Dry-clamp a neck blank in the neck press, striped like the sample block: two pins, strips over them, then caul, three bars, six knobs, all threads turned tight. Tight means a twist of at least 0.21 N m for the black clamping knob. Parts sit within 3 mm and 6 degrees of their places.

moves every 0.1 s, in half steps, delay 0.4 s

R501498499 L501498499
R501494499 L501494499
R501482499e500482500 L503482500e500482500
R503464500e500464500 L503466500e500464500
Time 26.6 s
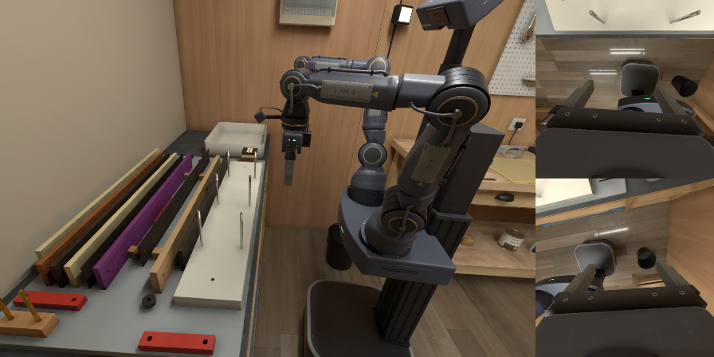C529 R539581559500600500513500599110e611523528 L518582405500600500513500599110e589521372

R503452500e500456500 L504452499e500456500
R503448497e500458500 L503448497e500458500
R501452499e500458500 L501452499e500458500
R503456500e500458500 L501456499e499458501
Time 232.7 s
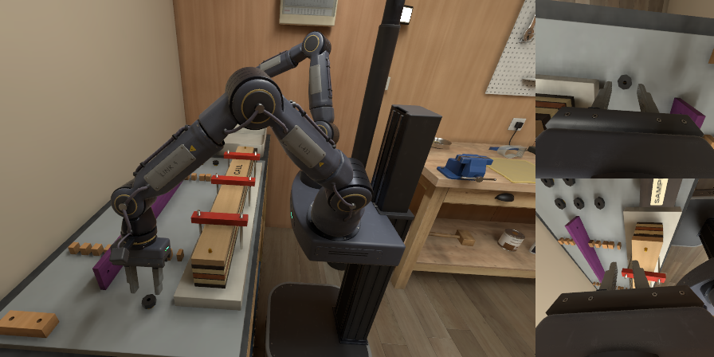C529 R469589538475589461597526496027e547504527 L436633348500598482400501504046e495525369

hold
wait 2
L503498500
hold
hold
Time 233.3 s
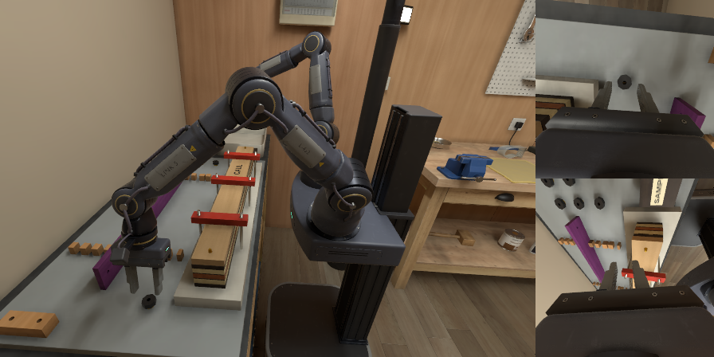C529 R470589538475589461597526496027e547504527 L435633348500598482400500504046e495525369

L501510499
L501522499501500501500
L503534497
L501540496
L501536496
L501524499
L501514499
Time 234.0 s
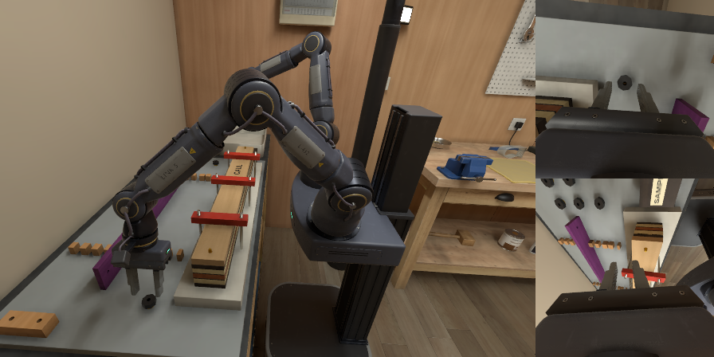C529 R470589538475589461597526496027e547504527 L436636348499598482400500504046e494526369

hold
hold
L503498500500500500460
L503498500500500500460
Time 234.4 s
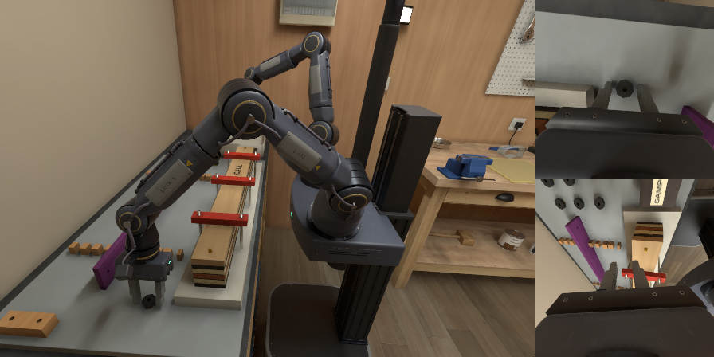C529 R469589538475589461597526496027e547504527 L435643348499598483400500504046e491530368

L503498500500500500460
hold
L501498499500500500460
L501498499500500500469
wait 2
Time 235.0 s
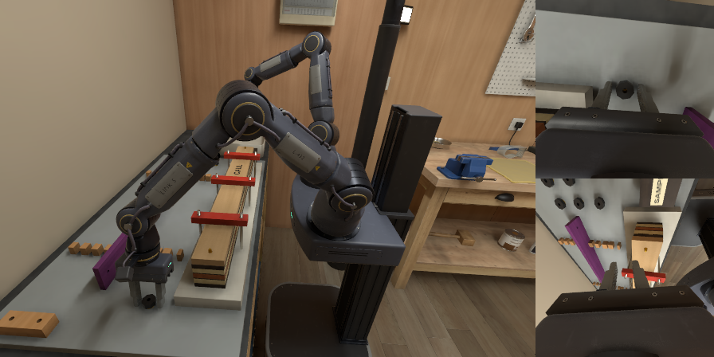C529 R470589538475589461597526496027e547504527 L436644348499598483400500504035e490530368

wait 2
L503472503500502500500
L508442506500506500500
L520418514501518501500
L533404526503530500500
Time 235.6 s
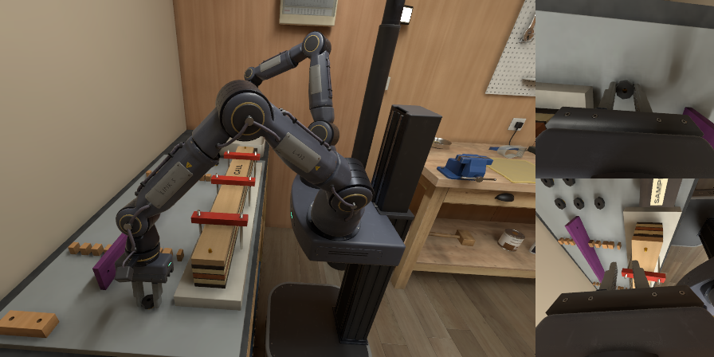C529 R470589538475589461597526496027e547504527 L436644347499598482400500504031e490530368

L547402538503540497500
L559412546503544497500
L566418553501550499500
L568428556501552499500
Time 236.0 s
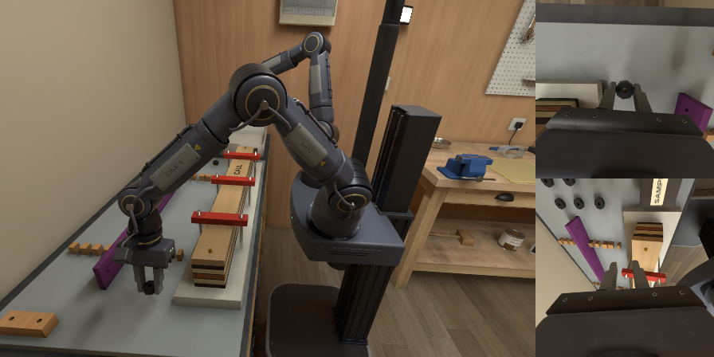C529 R470589538475589461597526496027e547504527 L439627351496599484402499517031e501519368

L574434559500552500500
L577442562500552500500
L579448565500550500500
L584454567500548500500
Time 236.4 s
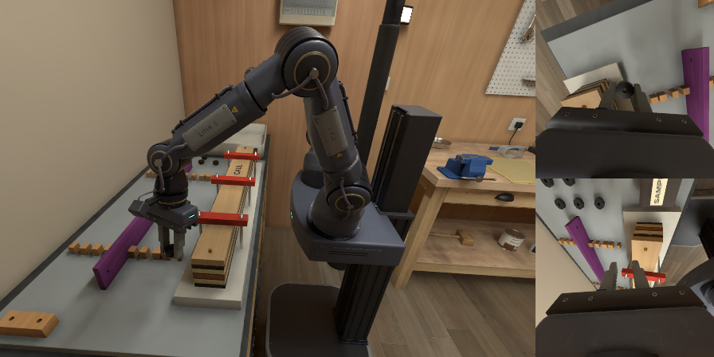C529 R470589538475589461597526496027e547504527 L451611360492599486412500547031e516509367

L586466569499542501500
L584480567497532500500
L566506551499520499500
L546524536
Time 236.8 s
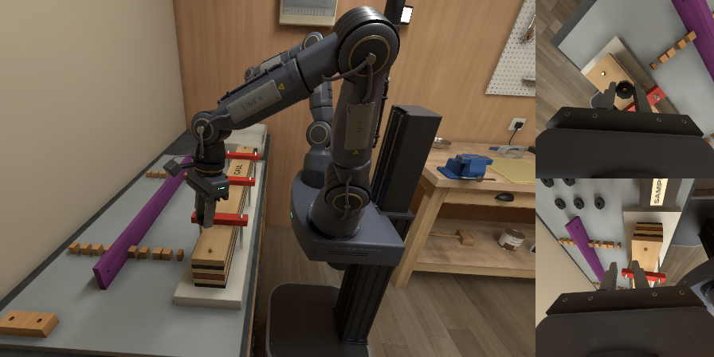C529 R470589538475589461597526496027e547504527 L468599374487599490436499577031e538501365

L522520517
hold
hold
hold
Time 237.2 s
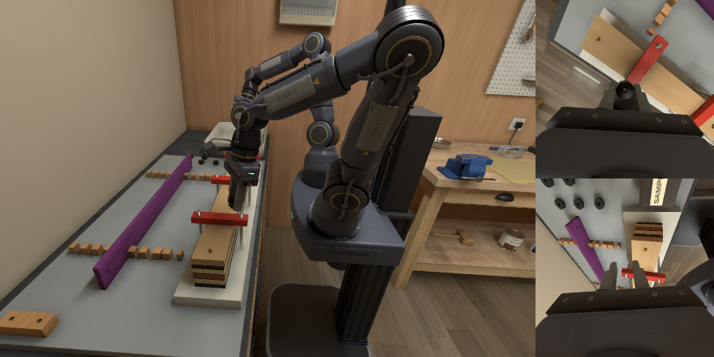C529 R470589538475589461597526496027e547504527 L484598387484598491454500589031e554501362

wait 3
L508510503
L513520507
L510522504
L504518501
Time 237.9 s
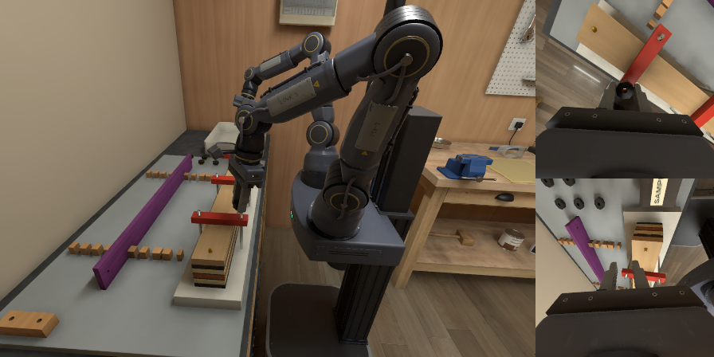C529 R470589538475589461597526496027e547504527 L485599388485598492453500589031e554501362

L503512500
hold
hold
hold
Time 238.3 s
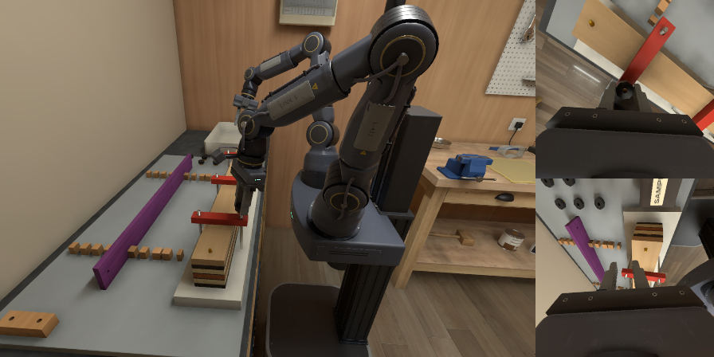C529 R470589538475589461597526496027e547504527 L486602389485598492453500589031e552501363

L501504499
L501510499501500501512
L501508499
L501502499500500500500
hold
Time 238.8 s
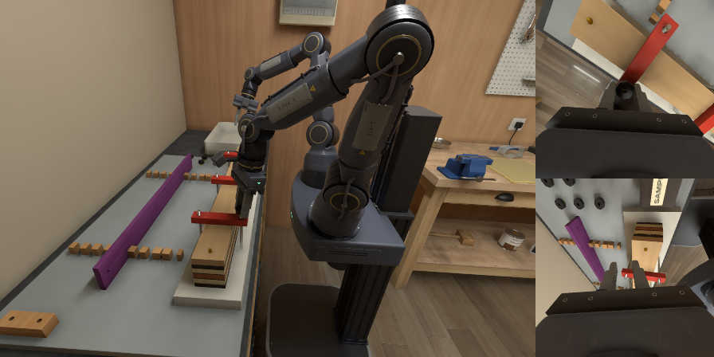C529 R470589538475589461597526496027e547504527 L486604389485598492453500588031e551501363

hold
hold
R483508503503500500519 L503480500
R463520508507500496500 L499460496501498499500
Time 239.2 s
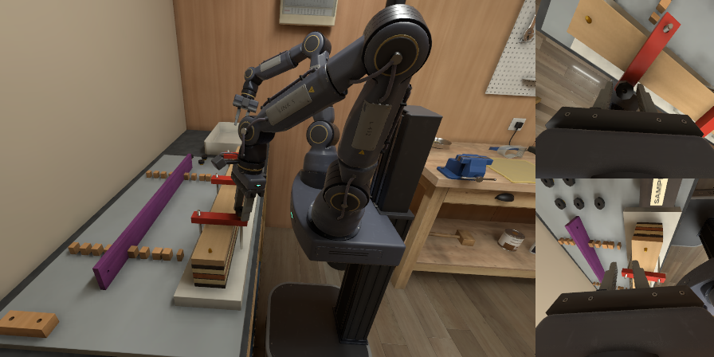C529 R470589538475589461597526496027e547504527 L486606389485598492453500588043e550501363

R446542513513502490500 L482442476506488494500
R436562517519504488500 L464436451509476489500
R436574517523504483500 L452444433512468483500
R440576519527504482500 L449460430512466483500
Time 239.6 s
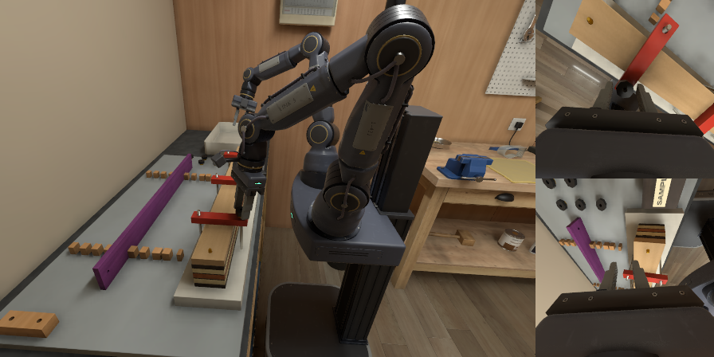C529 R466592539476590463597525497029e543505529 L486601389485599492453500588043e553501363

R443578519529504484500 L456482440509476489500
R447580517526502483500 L470502457504486493500
R452584516524502485500 L485506476
R459584515521504488500
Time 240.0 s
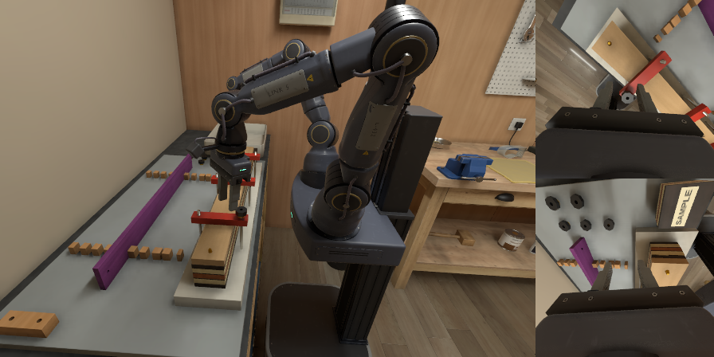C529 R453605542485596476599514497046e529511531 L477590378495600498437499578043e552501363

R473574509516502493500
R486556505
R496530504503500500500
hold
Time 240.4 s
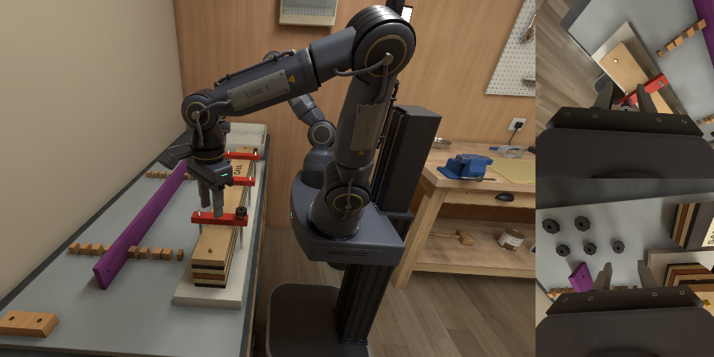C529 R440626546499600496600501496046e505525528 L471590370500600500430500572043e544501364

hold
hold
hold
hold
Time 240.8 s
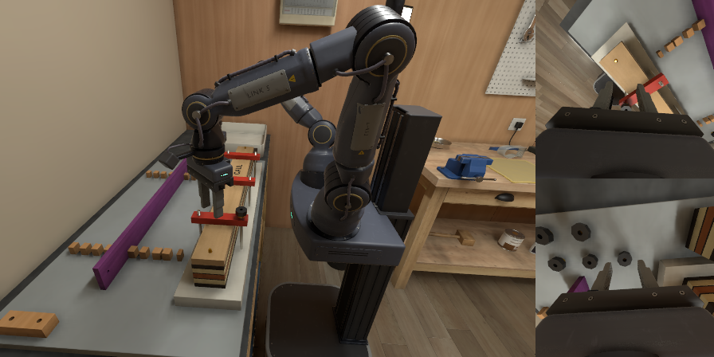C529 R438633547500600500600500496046e500530527 L471590370500600500430500572043e544501364

hold
R501510499
R501522499
R500532500
R501538501
R503534500
R503526500
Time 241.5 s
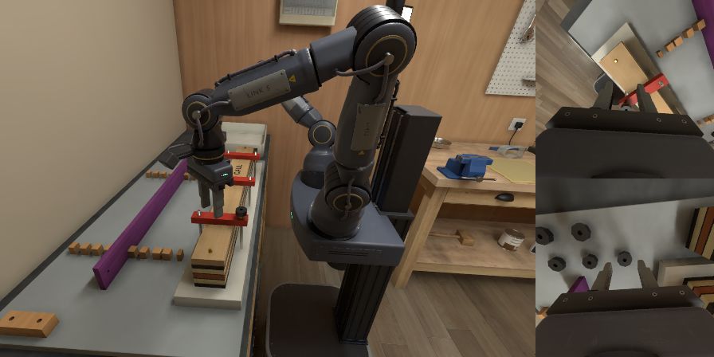C529 R438634547500600500600500496046e500530527 L471590370500600500430500572043e544501364

hold
R501502499
R501498499
R501498499500500500460
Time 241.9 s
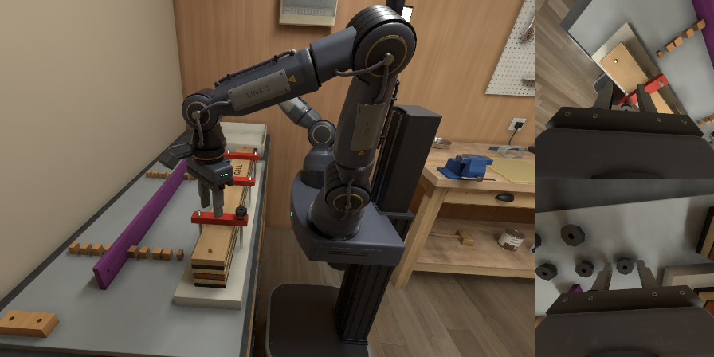C529 R438642547500600500600500496046e497534528 L471590370500600500430500572043e544501364

R503498500500500500460
R503498500500500500460
hold
R500498500500500500460
hold
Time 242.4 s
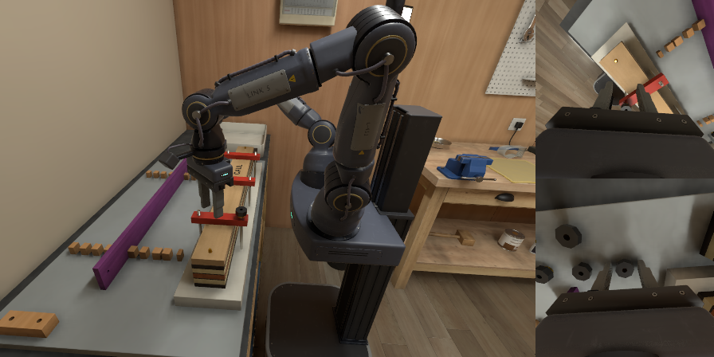C529 R438644547500600500600500496046e496535528 L471590370500600500430500572043e544501364

hold
hold
hold
hold
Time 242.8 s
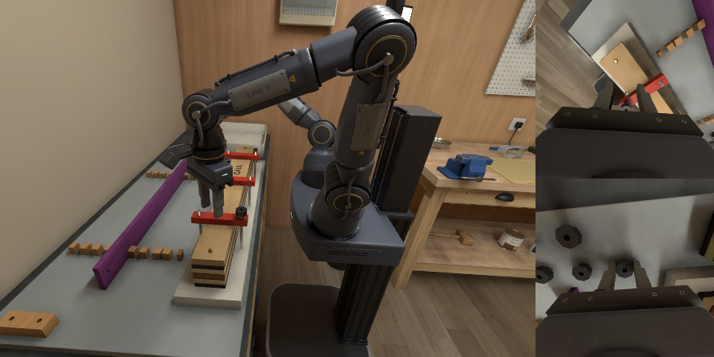C529 R438644547500600500600500496031e496536528 L471590370500600500430500572043e544501364

R503472497
R504442493e521470496
R510416482500496500500e534452492
R519402468500492500500e543442484
R526400452501490499500
R534408437501488499500
R538422427499486499500
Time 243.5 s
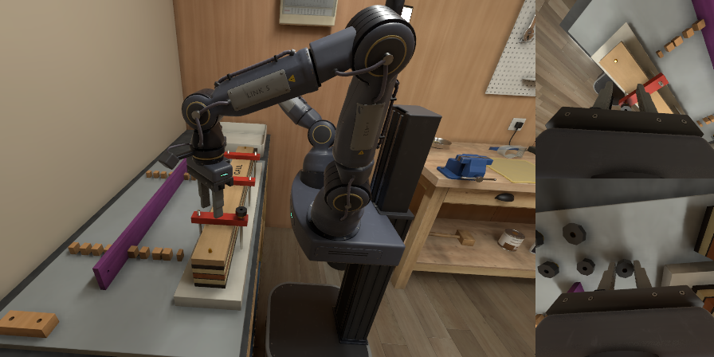C529 R438636546500600500600500496031e501529527 L471590370500600500430500572043e544501364

R541428419499484499500
R544440416499484499500
R547446407500484500500
R548456406500484500500
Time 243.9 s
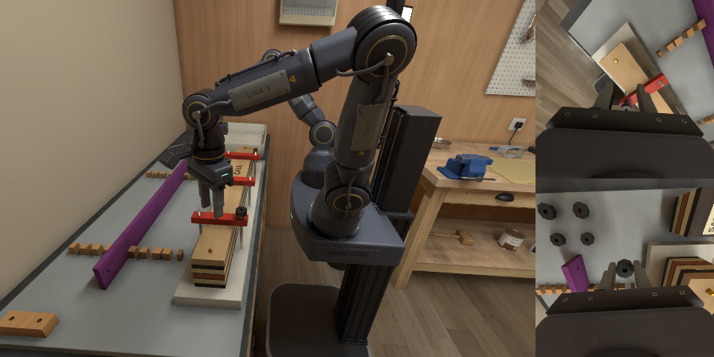C529 R444615535500600500600500505031e513515521 L471590370500600500430500572043e544501364

R550460405499484499500
R550464402499484499500
R551470400500482500500
R550476402500484500500
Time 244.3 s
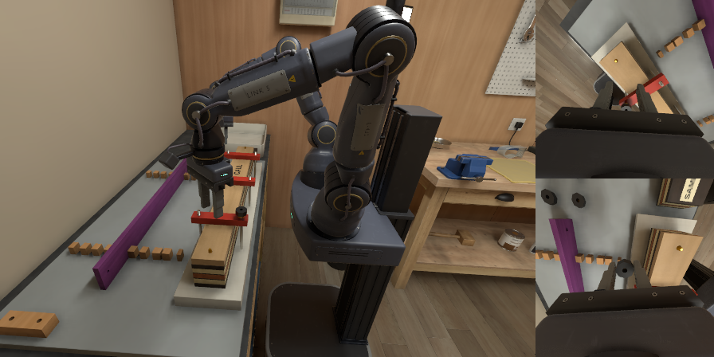C529 R452604518500600500599500516031e522508517 L471590370500600500430500572043e544501364

R551478398499484499500
R551484400499484499500
R551488400499486499500
R551492398500486500500
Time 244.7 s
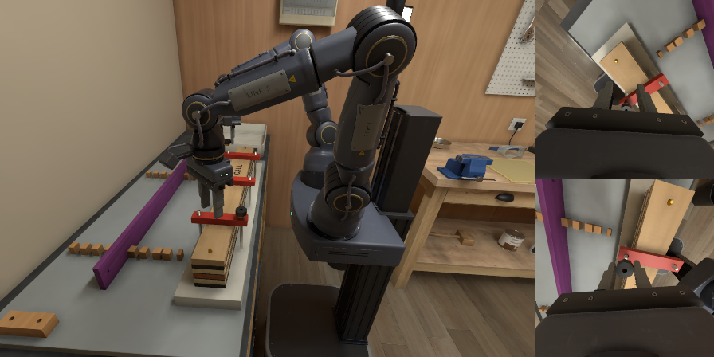C529 R463596497500600500596500528031e531503514 L471590370500600500430500572043e544501364

R551498398500488500500
R553508399499490499500
R550518408499494499500
R539528429
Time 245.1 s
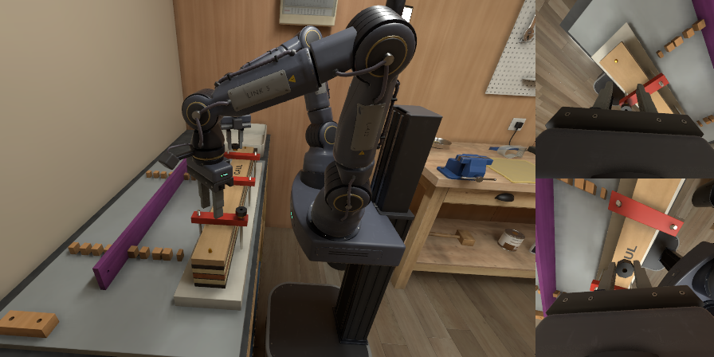C529 R475592472500600500592500540031e535501509 L471590370500600500430500572043e544501364

R525532454499498501500
R513520479
R504506496
hold
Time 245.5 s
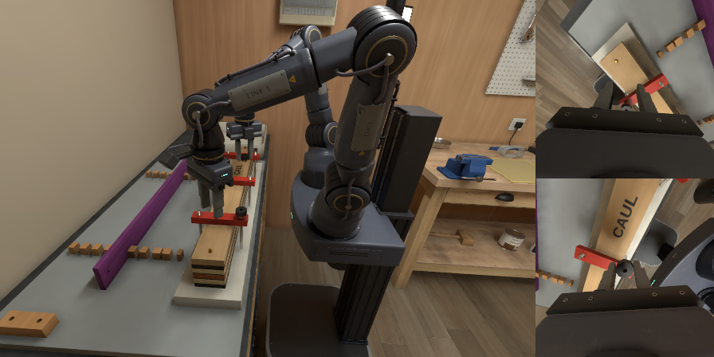C529 R485595450500600501589499546031e531500500 L471590370500600500430500572043e544501364

hold
hold
hold
hold
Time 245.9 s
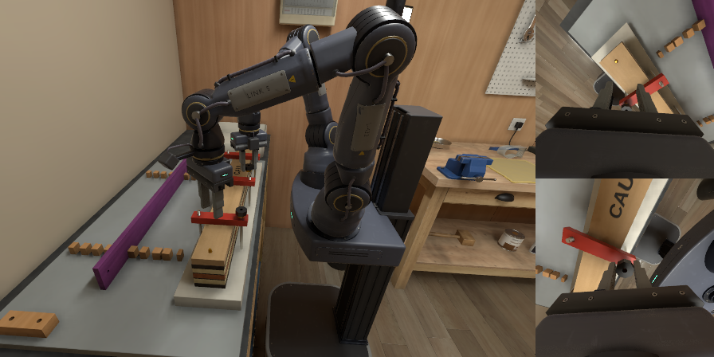C529 R487599446500600500588500547031e530501498 L471590370500600500430500572043e544501364

hold
hold
hold
R503500503
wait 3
R509506492
R514514486
R510518490
R504518496
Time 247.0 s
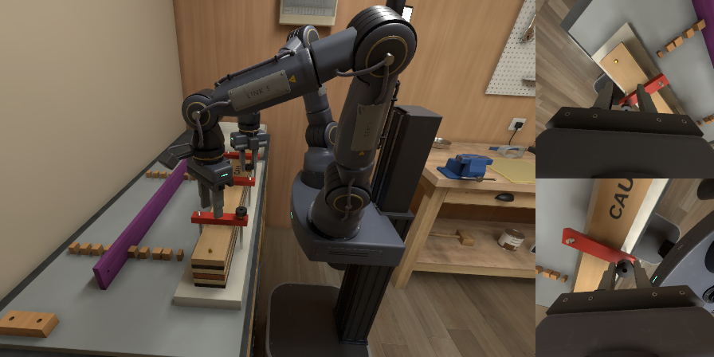C529 R487599446500600500588500547031e530501498 L471590370500600500430500572043e544501364

R503510500
hold
hold
R503506500
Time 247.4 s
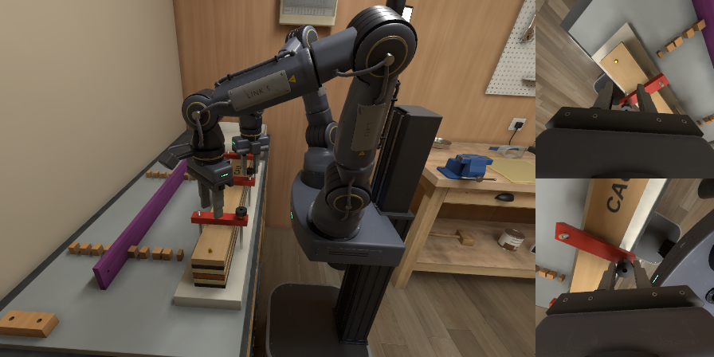C529 R489603444500600500588500547031e529501497 L471590370500600500430500572043e544501364

R501512501500500500511
hold
R503502500
hold
hold
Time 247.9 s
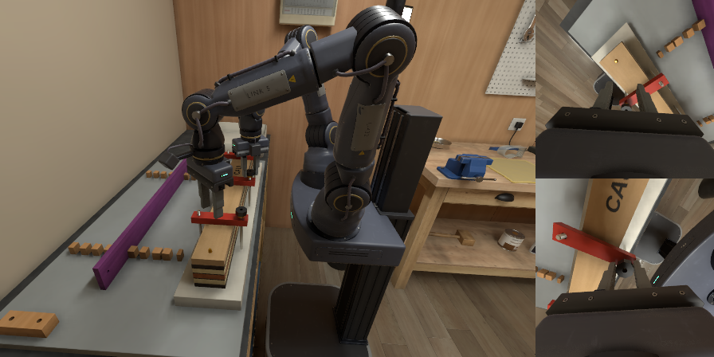C529 R489604444500600500589500547031e528501496 L471590370500600500430500572043e544501364

hold
R503480503
R498460507500500500504
R477452536500506500500
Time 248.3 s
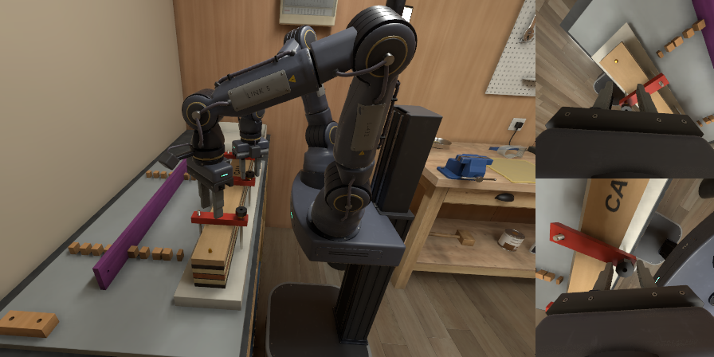C529 R489605444500600500589500547042e527502495 L471590370500600500430500572043e544501364

R453456570501512499500
R438472591501516499500
R433490598504522499500e490508532
R433502598504528499500e480510522
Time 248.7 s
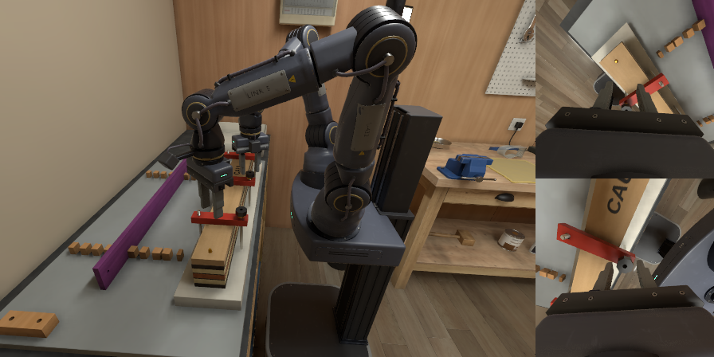C529 R488600445500600500589500546042e529501497 L471590370500600500430500572043e544501364

R433508601506530497500
R433512601507532499500
R433516598506532500500
R433518598506534500500
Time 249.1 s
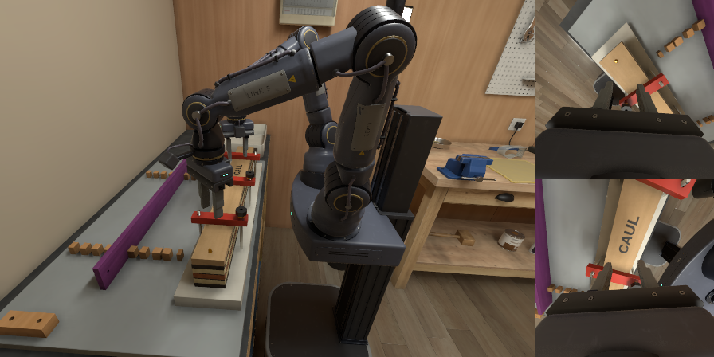C529 R474595465502600502594498533046e531501505 L471590370500600500430500572043e544501364

R436520598508534500500
R436522598508534500500
R436526595507534502500
R435530596507536502500
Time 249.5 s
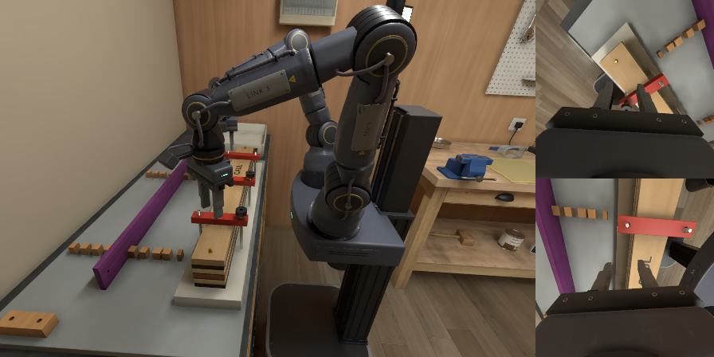C529 R457599489504600505600495506046e522505507 L471590370500600500430500572043e544501364

R436532595507534502500
R438536594507532502500
R439540592508530503500
R439548592508528503500
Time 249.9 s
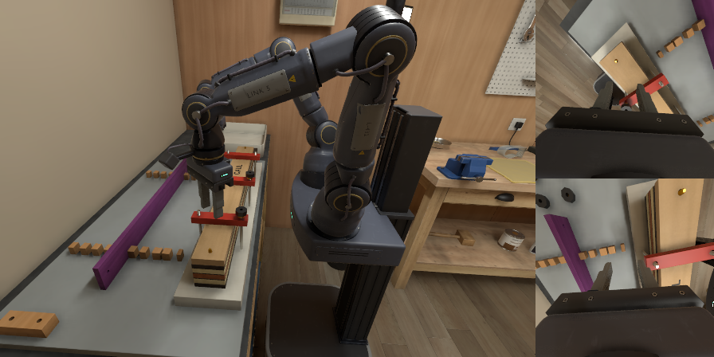C529 R445604508507599509598495482046e513510508 L471590370500600500430500572043e544501364

R443554588506524503500
R450564581506520503500
R456572573506516503500
R469570549
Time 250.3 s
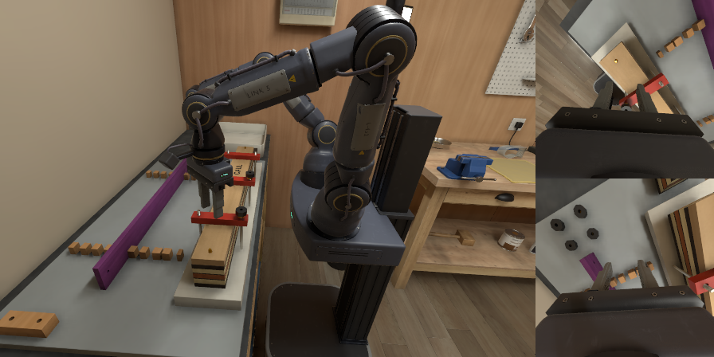C529 R431612529509599513591497459046e500522511 L471590370500600500430500572043e544501364

R485558525
R496534510
hold
hold
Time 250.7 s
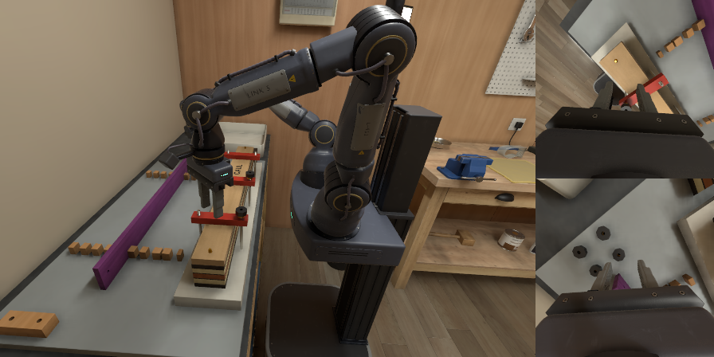C529 R420629547510598515584499446046e485545517 L471590370500600500430500572043e544501364

hold
hold
hold
hold
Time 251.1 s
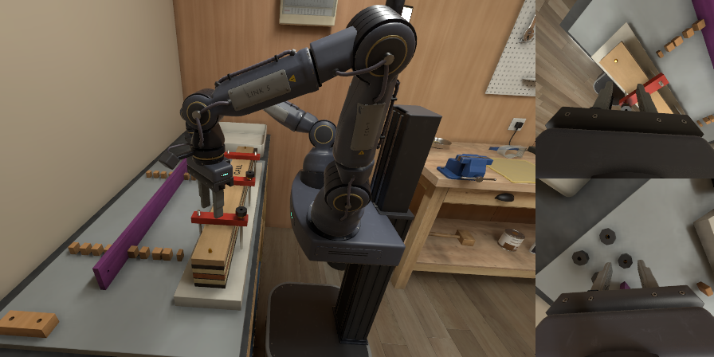C529 R419633548510598515585500447046e484548518 L471590370500600500430500572043e544501364

hold
hold
R503498497
hold
R501498499
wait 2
R503508500
R504520501
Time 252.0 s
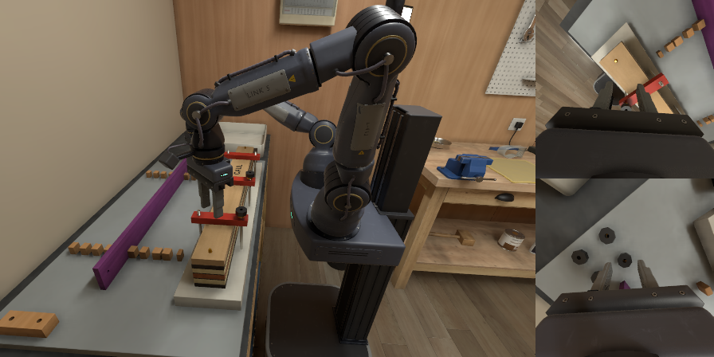C529 R419633548509598515585500447046e484548517 L471590370500600500430500572043e544501364

R504534504
R504540504
R503534503
R504524501
R503512500
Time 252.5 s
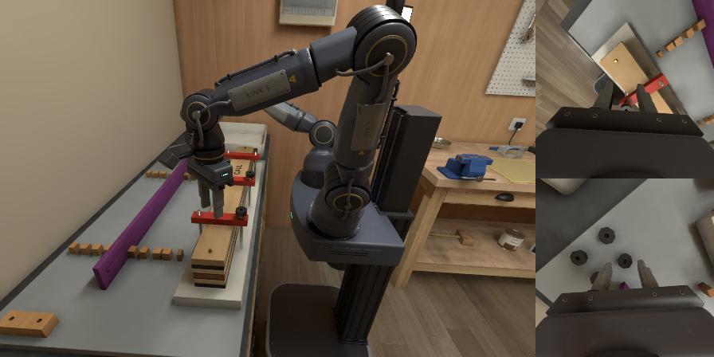C529 R419635548509598515585500447046e484549518 L471590370500600500430500572043e544501364

hold
hold
R503498500499500501460
R503498500500500500460
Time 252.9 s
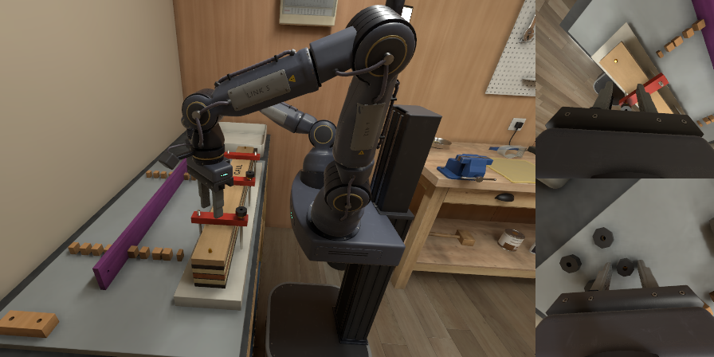C529 R420643549510598515585500447046e482553518 L471590370500600500430500572043e544501364

R503498500500500500460
hold
R503498500500500500464
hold
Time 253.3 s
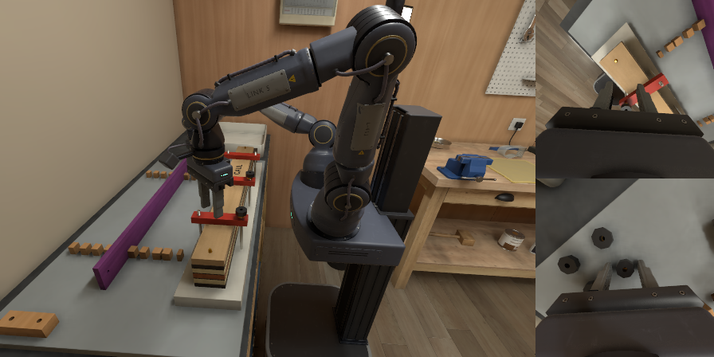C529 R420644549509599514585500447046e482553518 L471590370500600500430500572043e544501364

hold
R501498499
hold
hold
hold
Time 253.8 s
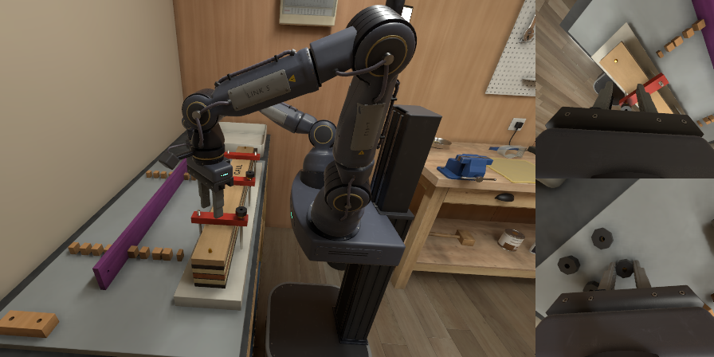C529 R420644548509598515585500447030e482553518 L471590370500600500430500572043e544501364

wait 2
R509472494
R519444488500496500500e521450502
R540426475499482501500
R563424462497468500500
R574424450496458499500
R579430446496454499500
R582436446497448500500
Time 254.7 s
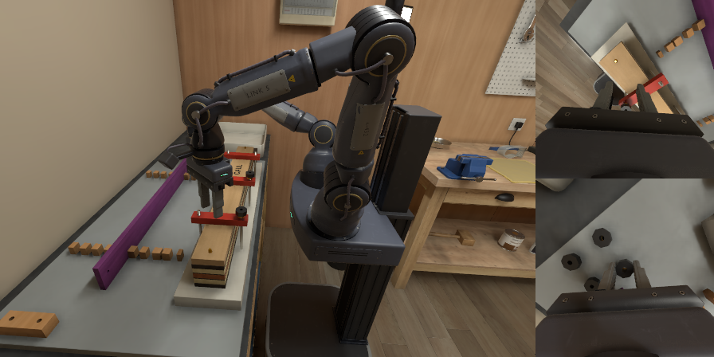C529 R422636547509599515586500449030e487542518 L471590370500600500430500572043e544501364

R584438444497444500500
R587440441497442500500
R586444442500442500500
R586448442500444500500
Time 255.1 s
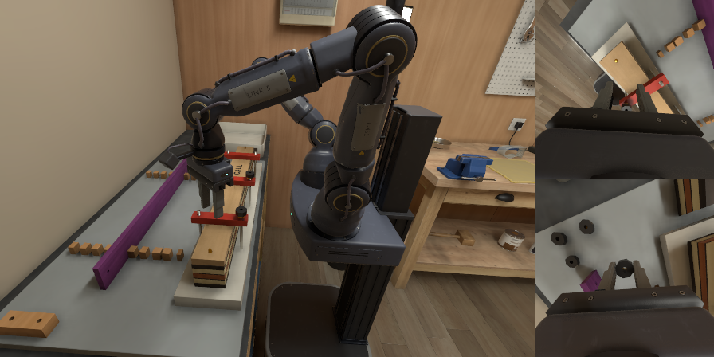C529 R436622537504599514597500475030e500524517 L471590370500600500430500572043e544501364

R589450442501444499500
R592452439503446500500
R589458439503452500500
R592464439503460500500
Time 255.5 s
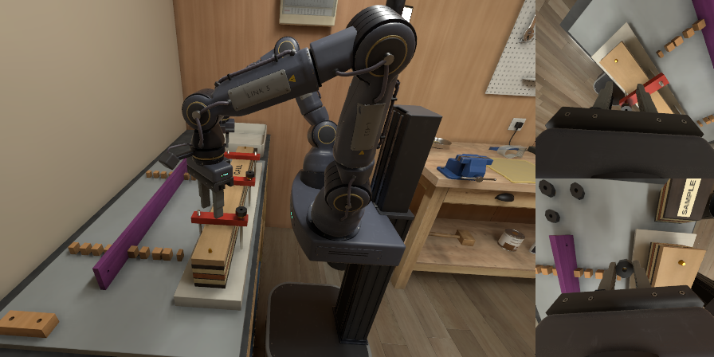C529 R454610525497599514598501518030e521508517 L471590370500600500430500572043e544501364

R592474439501466499500
R573496452501480499500
R550516468
R526516483
